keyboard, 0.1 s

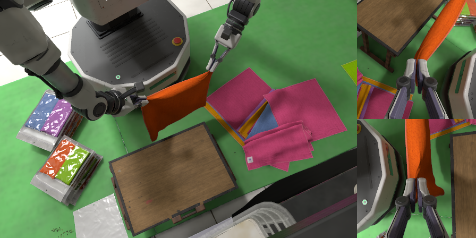R -150 735 385, 45 78 43, 42 24 -87, 2. L 81 739 513, -47 66 -58, -83 -12 54, 2. Camera 1166, -4 92 40, 100 4 0

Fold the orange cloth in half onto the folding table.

R> a9 r15 s10 e1 x2 L> a7 r14 s17 e2 j1 x2
